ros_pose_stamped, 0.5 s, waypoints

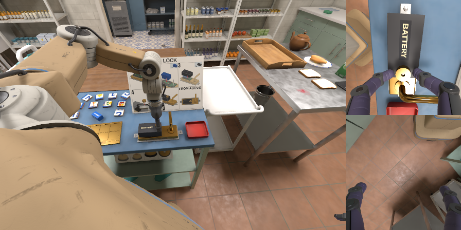R 458 -364 946, 0 0 -100, 0 100 0, 126, tips 0 -74 146, 0 74 147. L 336 388 940, 0 0 -100, 62 79 0, 32, tips 0 24 146, 0 -24 147. Base. Head 42 48. Camera 72 53 1477, 50 45 -74, 67 -74 0
right_pose: {position: {x: 0.4575, y: -0.3645, z: 0.9465}, orientation: {x: 0.000, y: -1.000, z: 0.000, w: 0.001}}
right_gripper: {position: 0.1261}
right_thumb: {thumb_x: 0.0000, thumb_y: -0.0744, thumb_z: 0.1461}
right_index: {index_x: 0.0000, index_y: 0.0736, index_z: 0.1467}
left_pose: {position: {x: 0.3358, y: 0.3881, z: 0.9398}, orientation: {x: -0.326, y: -0.945, z: 0.002, w: 0.000}}
left_gripper: {position: 0.0318}
left_thumb: {thumb_x: 0.0000, thumb_y: 0.0243, thumb_z: 0.1461}
left_index: {index_x: 0.0000, index_y: -0.0241, index_z: 0.1466}
base: {forward: 0.0000, left: 0.0000, turn_left: 0.000}
head: {pan: 0.734, tilt: 0.836}

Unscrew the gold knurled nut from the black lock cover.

right_pose: {position: {x: 0.4581, y: -0.3649, z: 0.9463}, orientation: {x: 0.000, y: -1.000, z: 0.000, w: 0.000}}
left_pose: {position: {x: 0.3351, y: 0.3877, z: 0.9393}, orientation: {x: -0.324, y: -0.946, z: 0.002, w: 0.001}}
left_gripper: {position: 0.0066}
left_thumb: {thumb_x: 0.0000, thumb_y: 0.0188, thumb_z: 0.1464}
left_index: {index_x: 0.0000, index_y: -0.0183, index_z: 0.1468}
base: {forward: 0.0001, left: -0.0002, turn_left: 0.000}
